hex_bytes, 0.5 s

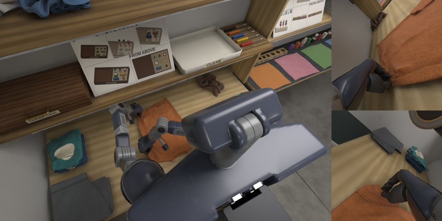R -125 1013 375, 1 100 0, -91 1 -42, 0, tips 16 38 125, 22 52 126, 8 50 127, -13 47 122, -28 49 109. L -205 1039 639, -8 99 9, -78 0 -63, 0, tips 15 -37 125, 22 -51 126, 5 -51 126, -12 -47 121, -28 -49 110. Base. Camera 1063, -1 84 55, 100 1 0

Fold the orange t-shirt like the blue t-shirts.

7DB5DA692800800800FFF80080080080080080080080080080080080080080080080B774755800800800FFF800800800800800800800800800800800800800800800800800800
